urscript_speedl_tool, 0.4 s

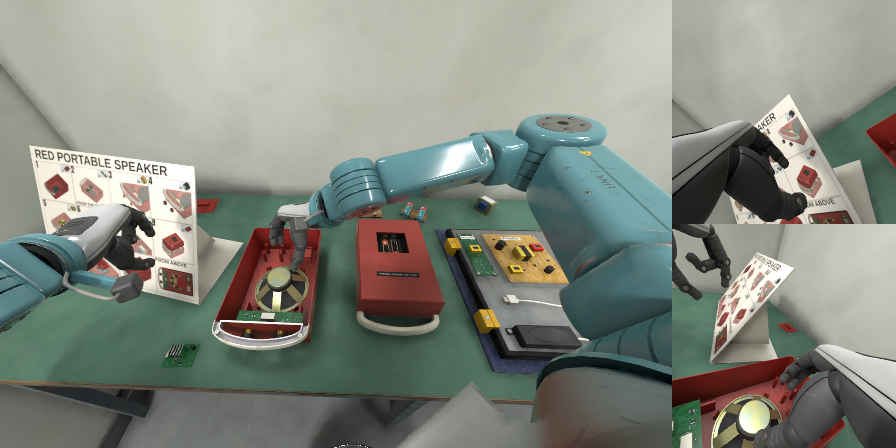R -104 357 300, -31 92 -23, -59 0 81, 65, tips 15 6 124, 21 86 125, 4 86 125. L -316 288 254, -11 91 41, 26 42 -87, 23, tips 15 -20 124, 15 -73 125, 6 -43 74. Base. Head -29 43. Camera 483, 0 68 73, 100 0 0

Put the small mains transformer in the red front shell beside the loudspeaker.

speedl(in_tool([-0.205, -0.042, -0.085, 0.05, -0.27, 0.07]), a=5) # right
rq_move(83) # right
set_thumb([0.000, 0.000, 0.000]) # right
set_index([0.000, 0.000, 0.000]) # right
set_middle([0.000, 0.000, 0.000]) # right
speedl(in_tool([0.000, 0.000, 0.000, 0.00, 0.00, 0.00]), a=5) # left
rq_move(194) # left
set_thumb([0.000, 0.000, 0.000]) # left
set_index([0.000, 0.000, 0.000]) # left
set_middle([0.000, 0.000, 0.000]) # left
set_base([0.000, 0.000, 0.000])
set_head([0.00, 0.00])
